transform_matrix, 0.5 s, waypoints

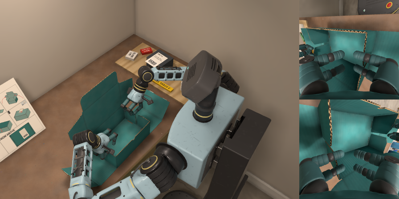R 450 -98 105, 6 56 -82, 1 83 56, 18, tips 19 -17 109, 19 17 109, -19 17 109, -19 -17 109. L 411 92 102, -6 -57 -82, 2 82 -57, 16, tips 18 15 108, 19 -17 109, -19 -17 109, -19 18 110. Base. Camera -175 670 1311, 37 -56 -74, -82 -57 2
right matrix: -0.998 0.012 0.057 0.450 0.042 0.825 0.563 -0.098 -0.041 0.565 -0.824 0.105; gripper: 0.018; thumb: 0.019 -0.017 0.109; index: 0.019 0.017 0.109; middle: -0.019 0.017 0.109; ring: -0.019 -0.017 0.109
left matrix: -0.998 0.016 -0.056 0.411 0.045 0.820 -0.570 0.092 0.037 -0.572 -0.820 0.102; gripper: 0.016; thumb: 0.018 0.015 0.108; index: 0.019 -0.017 0.109; middle: -0.019 -0.017 0.109; ring: -0.019 0.018 0.110
base: 0.000 0.000 0.000

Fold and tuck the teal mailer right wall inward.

right matrix: -0.998 0.016 0.060 0.452 0.048 0.818 0.574 -0.098 -0.040 0.575 -0.817 0.100; thumb: 0.019 -0.016 0.109; ring: -0.019 -0.025 0.114
left matrix: -0.999 0.031 -0.026 0.434 0.041 0.817 -0.575 0.088 0.003 -0.576 -0.818 0.090; gripper: 0.018; thumb: 0.018 0.017 0.109; ring: -0.019 0.016 0.109
